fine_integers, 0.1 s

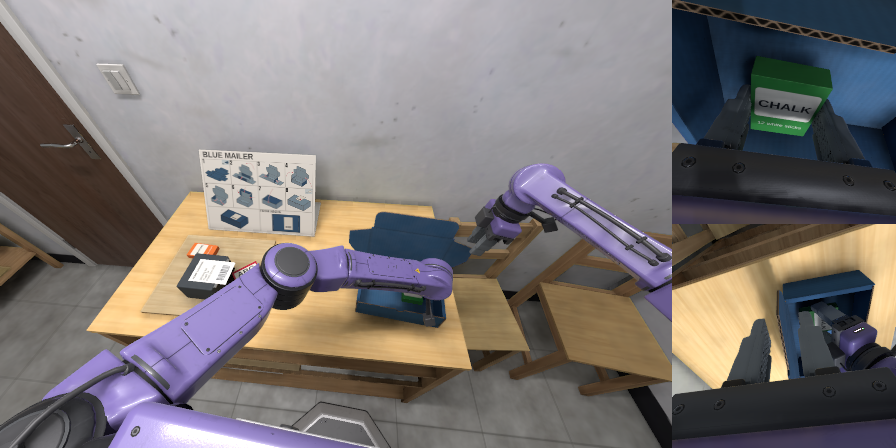R 570 -292 217, 0 14 -99, -100 3 0, 30. L 512 -165 45, 36 -1 -93, 4 100 0, 59. Base. Head 9 48. Camera 129 12 734, 66 10 -74, 16 -99 0
57011,-29159,21747,-21138,21882,1485,3007,51190,-16513,4452,547,27684,-43,5912,0,0,0,1570,8390

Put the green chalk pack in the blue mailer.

56972,-29165,21786,-21136,21881,1482,3007,51094,-16488,2289,587,27635,-94,5741,-10,0,4,1571,8384
